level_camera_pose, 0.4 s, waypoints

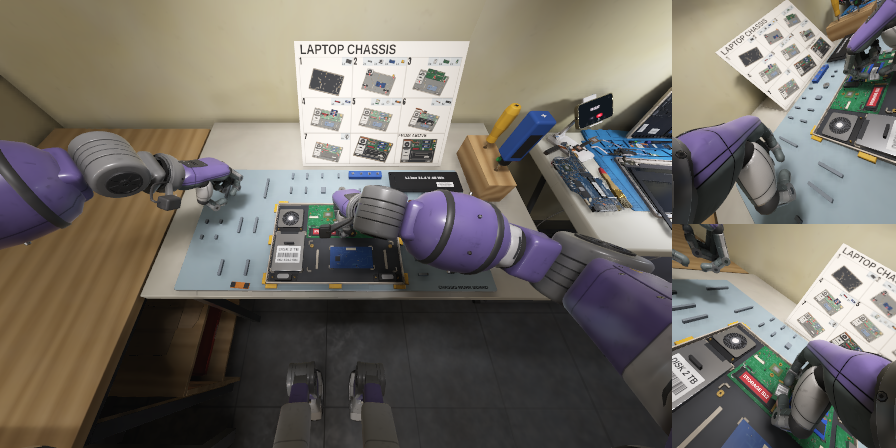R 9 474 272, -10 99 -4, -22 2 98, 6, tips 18 31 107, 18 61 108, 6 45 63, -10 43 56. L -250 427 312, 0 100 0, -50 0 -87, 5, tips 18 -32 106, 18 -62 108, 7 -43 74, -10 -40 66. Base. Head 0 60. Camera 511, 0 87 50, 100 0 0
R502618318490599496478502598006t500500500i500500500m500500500r500500500 L437607328500600500450500413005t500500500i500500500m500500500r500500500 B500500500 E500500

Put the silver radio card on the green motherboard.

R487622323491600499500501600000t500505498i501493497r500499500 Lr500501499
